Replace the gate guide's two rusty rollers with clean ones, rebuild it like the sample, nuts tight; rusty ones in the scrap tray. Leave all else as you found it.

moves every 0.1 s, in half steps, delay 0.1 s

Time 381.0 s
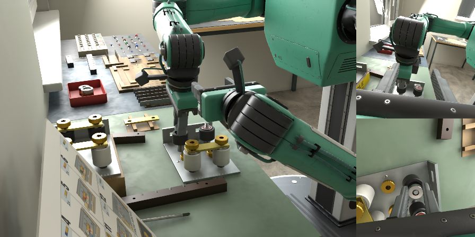C524 R497603473493597524474475593025e493545553 L514561437472506596596499528059e601608417

R499488516506500502500
R498486520
R497484522
hold
hold
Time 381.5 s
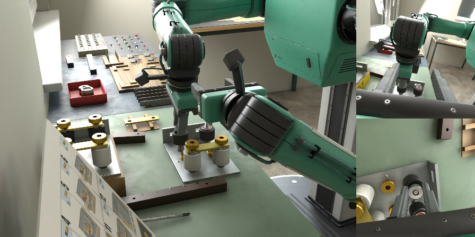C524 R497603473493597524474475593025e493544553 L514562437472506596596499528059e601608417

hold
R492482525510500501500
R489480530
R487478529
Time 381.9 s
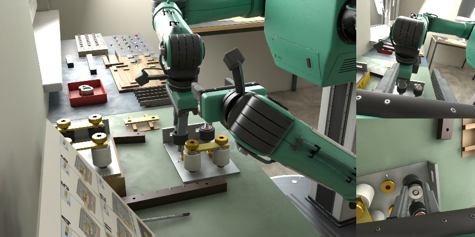C524 R497603473493597524473475593025e493544553 L514562437472506596596499528059e601608417

R487478529510502503500
hold
hold
hold
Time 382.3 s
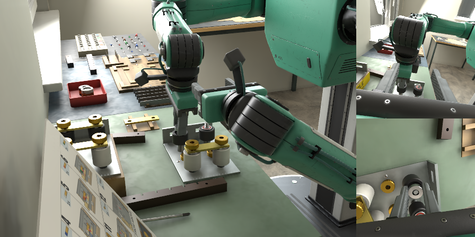C524 R497603473494597524473475593025e493544554 L514562437472506596596499528059e601608417

R487478529
R486476531
hold
hold
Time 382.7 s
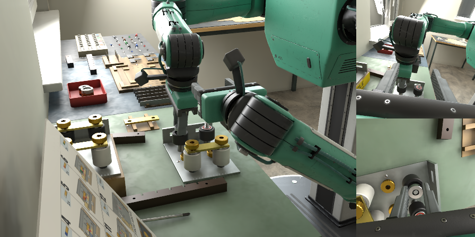C524 R497603473494597524473475593025e492544554 L514562437472506596596499528059e601608417

hold
R486476531513502506500
R484474531515502507500
hold
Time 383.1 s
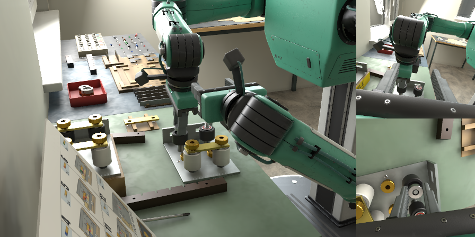C524 R497603473493597525474474593025e493544554 L514562437472506596596499528059e601608417

hold
hold
R484474531513500504500e509478486
Re510468486 Le498498499
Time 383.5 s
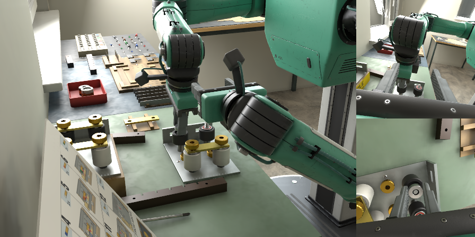C524 R497603473493596526473473593025e493544553 L514562437472506596596499528059e601608417

R486474531513502506500
hold
hold
hold
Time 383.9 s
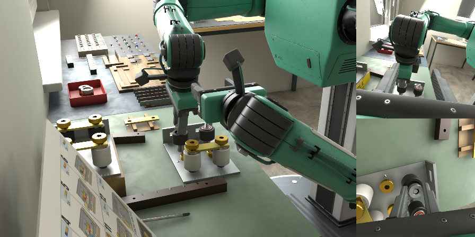C524 R497602473493596528473471592026e494541552 L514562437472506596596499528059e601608417

hold
R489480524508502502500
R493484515506502502500
R498486508503500503500
R501490502499500502500
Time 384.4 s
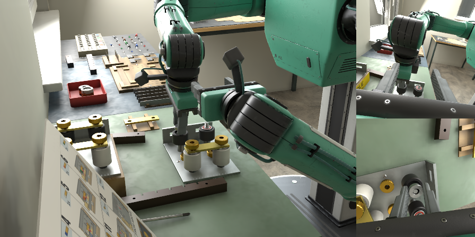C524 R497602473493596527473472592026e494541551 L514561438473506596596499528059e601608417

hold
R501490504
hold
hold
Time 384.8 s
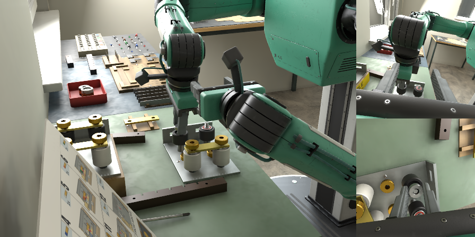C524 R497602473492596527474472592026e495542551 L514561438473506596596499528059e600608417

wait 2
R501494502
R501496502
R501498502
hold
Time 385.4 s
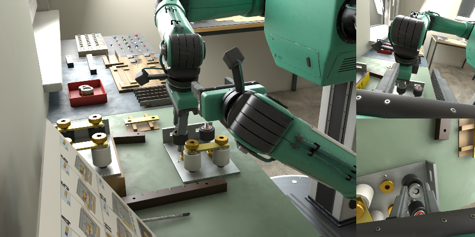C524 R497602473492596527474472592026e495542550 L514561438472506596596499528059e601608417

hold
R501498502500500500510
R501498502500500500507
hold
hold
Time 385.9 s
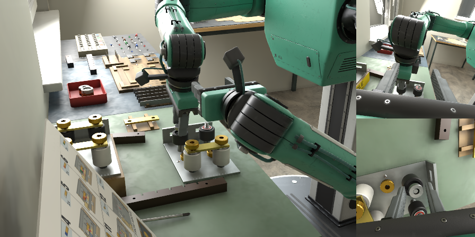C524 R497602473492596527474472592036e495542550 L514561438472506596596499528059e601608417

R501498502492500498500
R502500501479502494500
R501502502473502494500
R501500502475500494500
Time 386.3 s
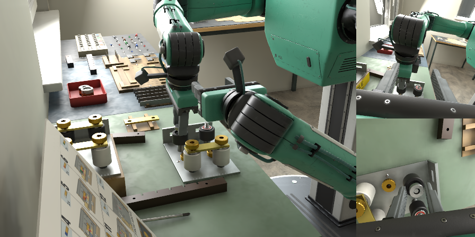C524 R497603472495598520473479594033e492543554 L514561437472506596596499528059e601608417

R502498501483500495500
hold
hold
hold
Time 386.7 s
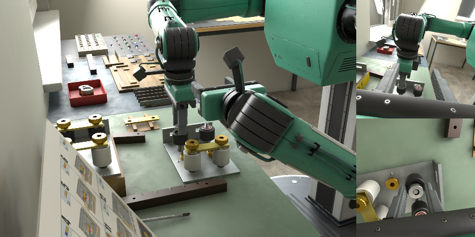C524 R497603472498600508473492596033e489545560 L514561438472506596596499528059e601608417

hold
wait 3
R501496504
hold
hold
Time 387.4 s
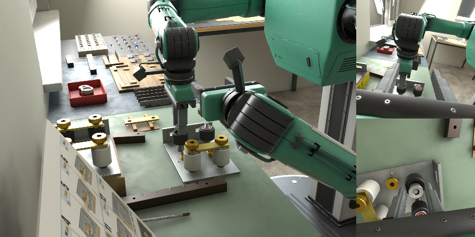C524 R497603473498600508473492596033e489545561 L514561438472506596596499528059e601608417

hold
R501498502500500500467
hold
hold
hold
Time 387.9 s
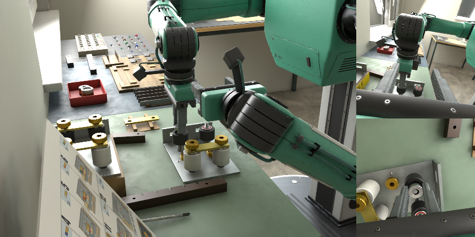C524 R497603473498600508473492596025e489545561 L514561438472506596596499528059e601608417

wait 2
R501498502506500502500
R501500502517500505500
R501500502527500508500
R501500504529500509500e535482446
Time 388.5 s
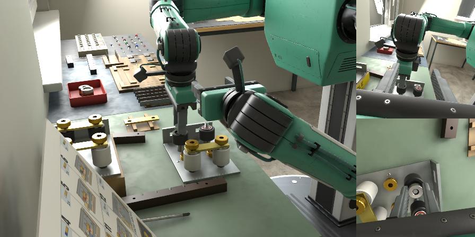C524 R497603473495598520474480594025e492543554 L514561438472506596596499528059e601608417

R501500504521500506500
R501500504510500503500
hold
hold
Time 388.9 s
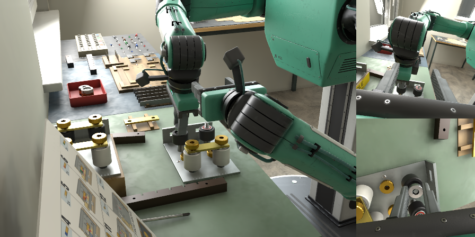C524 R497603473492595529475470592025e495541550 L514561438472506596596499528059e601608417

hold
R501496504506500502500
R500494506511500504500
hold
hold
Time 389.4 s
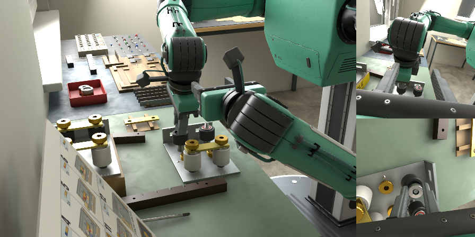C524 R497603473491594533475466590025e497541547 L514561437472506596596499528059e601608417

hold
R496488513504500501500
R492482520506500502500
R492480520
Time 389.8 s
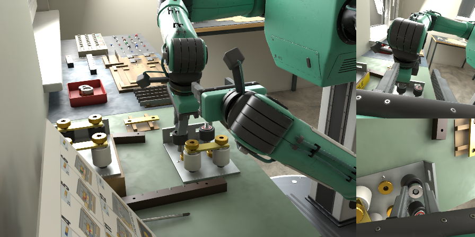C524 R497603473491594534475465590025e497541547 L514562437472506596596499528059e601608416

R492480520
hold
hold
hold
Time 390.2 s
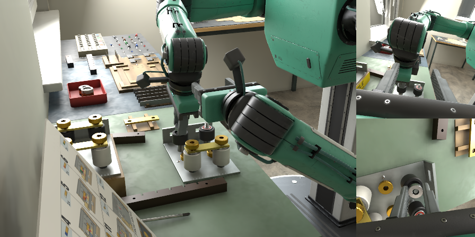C524 R497603473491594533474466590025e496541548 L514561437472506596596499528059e601608416

hold
R492478520509500505500
R492476520511500505500
hold
hold
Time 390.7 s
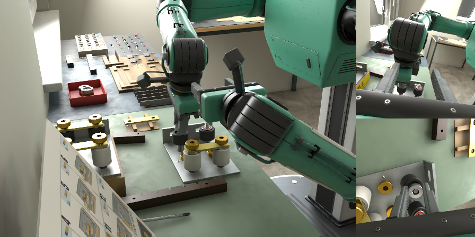C524 R497603473490594534474465590025e497541548 L514562437472506596596499528059e601608416

hold
R490474520510502503500
R490472520
hold
hold
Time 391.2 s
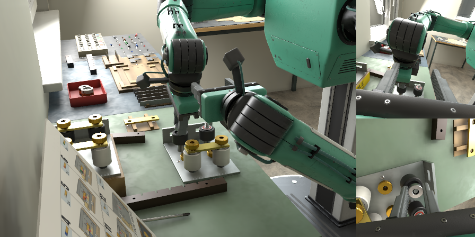C524 R497602473491593535474464590025e497541547 L514562437472506596596499528059e601608416

hold
R490472520509500505500
R490470520e512474487
Re510478486
hold
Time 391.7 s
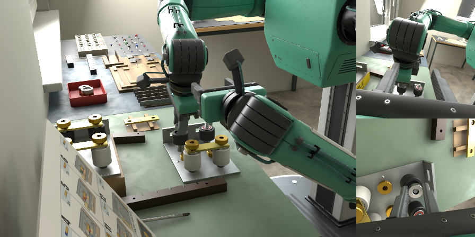C524 R497602473491593536474463589026e498539547 L514562437472506596596499528059e601608416

hold
hold
hold
R497498510506500502500
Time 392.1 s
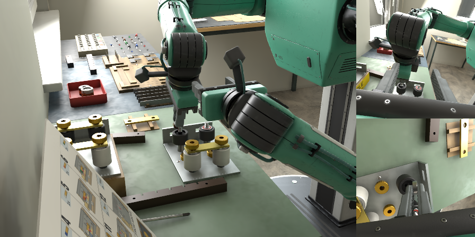C524 R496599475490592537475461589008e497538547 L514561438473506596596500528059e601608417

R502498499
R504486499498500499500
R500470506489500496500
R499456518473500492500
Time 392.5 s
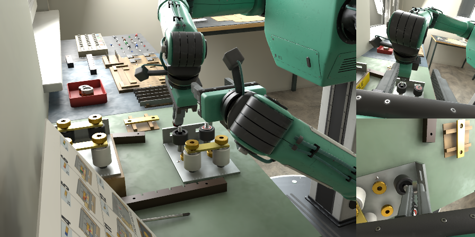C524 R496597475490592537475461589007e498537547 L514561437472506596596499528059e601608417

R503450532464500489500
R507456552454500486500e433492628
R511470566446502484500
R514484576443502482500
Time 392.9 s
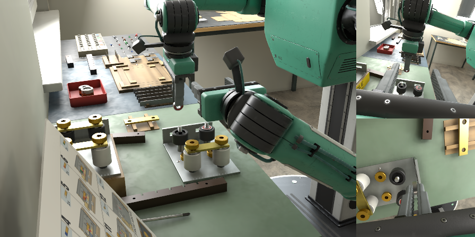C524 R497589483497600508473491596007e486534567 L514561438472506596596499528059e601609417

R515500580441500482500
R513522573441500482500
R511544560445500483500
R507560538448500484500e515598630
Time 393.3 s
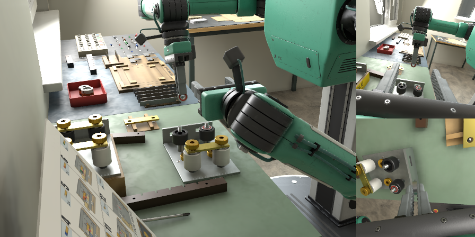C524 R500591499510593464475537590007e477547604 L514561438472506596596499528059e601609416

R503564518454500488500
R502562507461500490500
R501558504471500491500
R499548502481500494500
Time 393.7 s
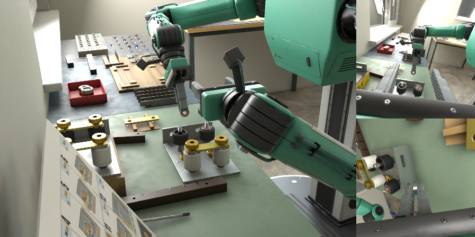C524 R501605502518575437480566573007e482567628 L514561438472506596596499528059e601608417

R499538502488500498500
R499526502
R501514502
R502504501
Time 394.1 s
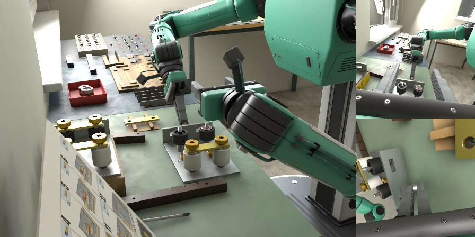C524 R500613503519570431481571567007e485575633 L514561438472506596596499528059e601608417

hold
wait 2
R501500502
R502506501498500499500
R502508501
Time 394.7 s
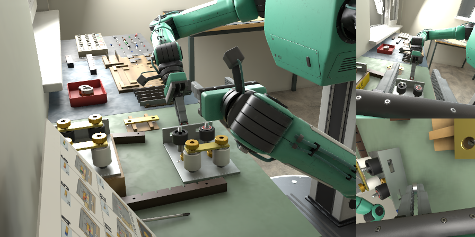C524 R501614502519570431481571567007e486576633 L514561438472506596596499528059e601608417

R501508502
R501506502
R501504502
R501498502
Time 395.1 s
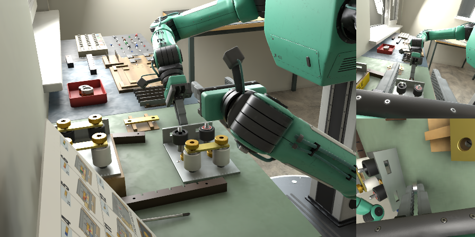C524 R501615502519570431481572567007e486577633 L514561438472506596596499528059e601608417

hold
hold
R502498501
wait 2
R501498502500500500510
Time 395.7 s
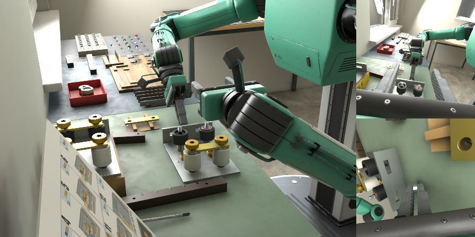C524 R501615502519570431481572567007e486577633 L514561438472506596596499528059e601608417

R501498502500500500508
hold
hold
hold
R501498504
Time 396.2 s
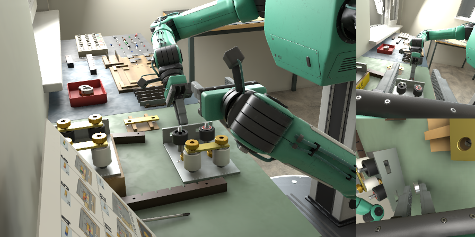C524 R501615502519570431481572567015e486577633 L514561438472506596596499528059e601608417

R499498510
R498498514
R497498516
R495500517
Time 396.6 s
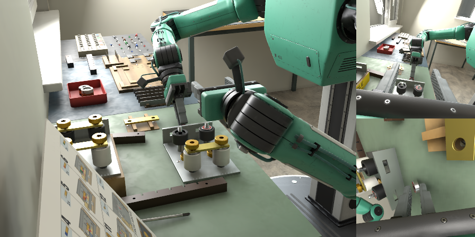C524 R500615504519570431481572567015e486577635 L514561438472506596596499528059e601608417

R494498519
R495494522
R495490522
R498484512508500502500
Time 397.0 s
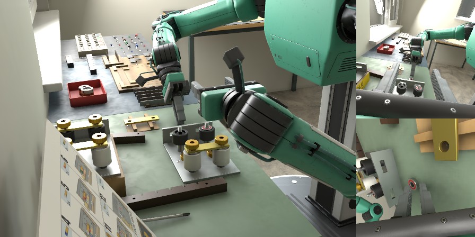C524 R499615508519570431481572567015e487576639 L514561438472506596596499528059e601608417

R502474501518500503500
R507464490533500508500
R509458486548500515500
R509454484561500519500e458406372
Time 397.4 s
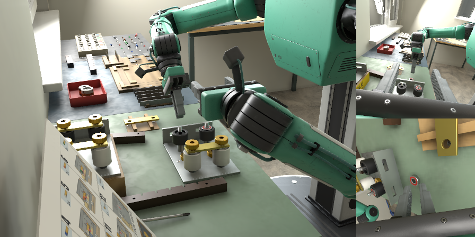C524 R499610509517579441479561576015e484570633 L514561438472506596596499528059e601608417

R510452482568500519500e469394348
R509458484562500517500e488408356
R508468488552500516500e501430381
R506480495533500510500
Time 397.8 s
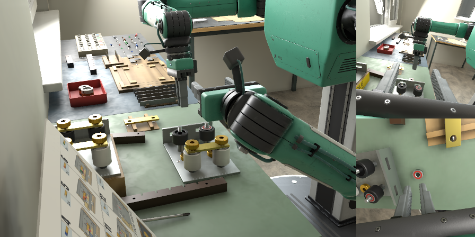C524 R500601504505599484474517595015e477549604 L514561437472506596596499528059e601608417

R502492499515500505500
hold
hold
R502498501500500500500
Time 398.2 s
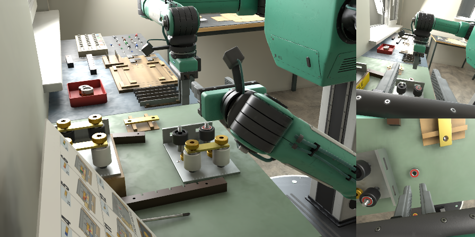C524 R501598504500600500473500596015e478543593 L514561438472506596596499528059e601608417

hold
R502498501500500500521
R498492499
R495492496
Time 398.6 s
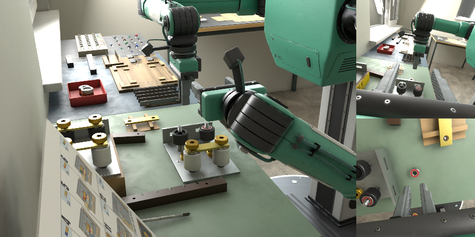C524 R501598503500600500473500596028e478543593 L514561438472506596596499528059e601608417

R497526497
R499566502
R499586502
R499584502
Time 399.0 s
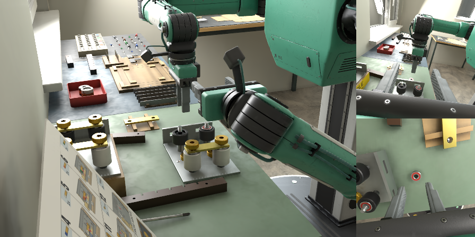C524 R500604502500600500473500596036e478547592 L514561438472506596596499528059e601608417

R501562502e502530499
R501536502
R501512502
hold
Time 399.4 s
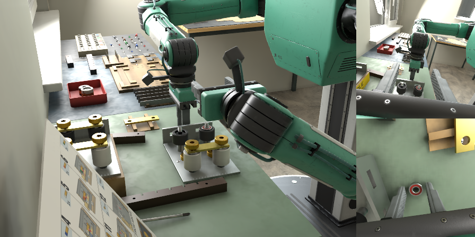C524 R500618502500600501473500596036e479554592 L514561438472506596596499528059e601608417

hold
R501498502498500499464
hold
hold
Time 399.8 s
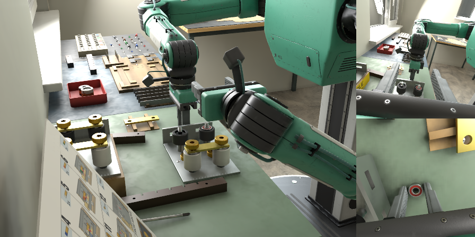C524 R500619503500600500473500596025e479554592 L514561438472506596596499528059e601608417

hold
R501494502
R501484502
R499466502
R501438502
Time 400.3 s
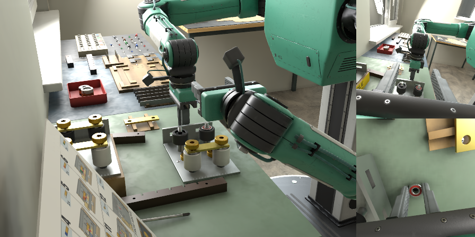C524 R500617503500600500473500596025e478553593 L514561438472506596596499528059e601608417

R501416502
R502406501
R500408485e502448480 Le494500500
R498416451
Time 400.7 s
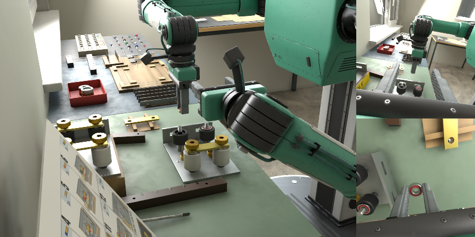C524 R500601502500600500473501596025e478546593 L514561438472506596596499528059e601608417

R496436419502498501500
R494464396
R493490393
R493512412498500501500
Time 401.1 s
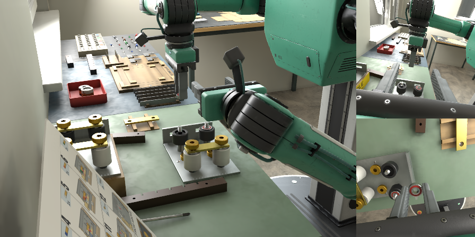C524 R499587486501600501473499596025e482538577 L514561438472506596596499528059e601608417

R497518443
R499510477
hold
hold
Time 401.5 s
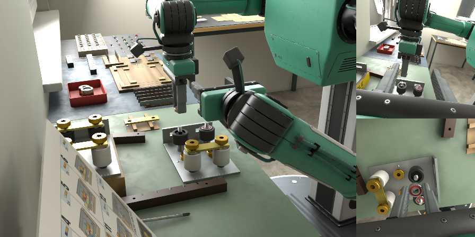C524 R498590472500600500473500596025e487539564 L514561438472506596596499528059e601608417

hold
R499516502e501506496
R499532502e500514500
R501540502e501520498
